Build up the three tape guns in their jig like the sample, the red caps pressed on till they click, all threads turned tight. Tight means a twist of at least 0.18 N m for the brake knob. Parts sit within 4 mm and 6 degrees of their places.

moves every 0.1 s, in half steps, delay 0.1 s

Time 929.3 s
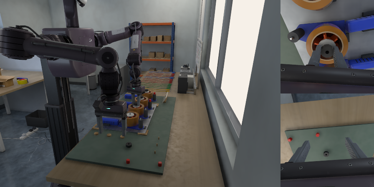C519 R472597410500600500403500523085e400510406 L492617534500600500419500559028e492501592

L498498502500610500500
L498498502498602500510
L498498502498562500508
L498498502500522500500
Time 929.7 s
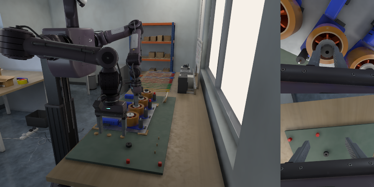C519 R472597410500600500403500523085e400510406 L492617534500600500483500599028e491498590

hold
L500500504
hold
hold
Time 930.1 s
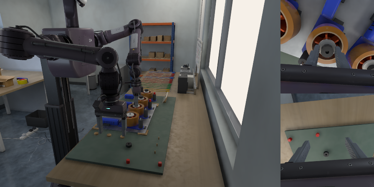C519 R472597410500600500403500523085e400510406 L492617534500600500487500599036e491497590

hold
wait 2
L498498502500454500500
L498498502500406500500
L498500502500392500500
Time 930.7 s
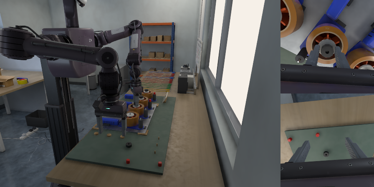C519 R472597410500600500403500523085e400510406 L492617534499600500463500593036e491498591

L498500502500392500500
L500498502500390498500
L498498502500390500500
L498500502500390500500
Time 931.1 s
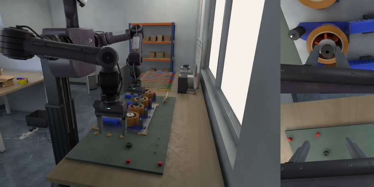C519 R472597410500600500403500523085e400510406 L492617534500600500406500535036e493506595

L498500502500390500500e502524508
L500500502500390500500
L498498502500392500500
L498498502500392500500
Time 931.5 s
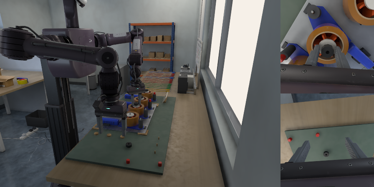C519 R472597410500600500403500523085e400510406 L492618534500600500407500463036e493511599

L498500502500392500500
L498500502500390500500e500524504
L498498502500390500500
L498498502500392500500
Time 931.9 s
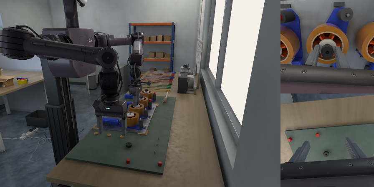C519 R472597410500600500403500523085e400510406 L492618534500600500465500406036e494517601

L498500504500392500500
L500500502500390500500e500512500
L498500502500390500500e502496492
L498498502500392500500
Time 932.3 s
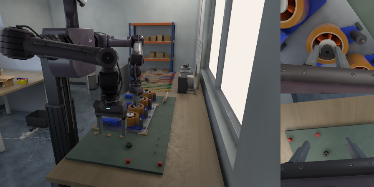C519 R472597410500600500403500523085e400510406 L492618534500600500555500417036e493522603

L498498500500392500500e502496494
L498500502500390500500e502494492
L498498502500390500500e500504500
Re506502500 L498498504500392502500e500498498
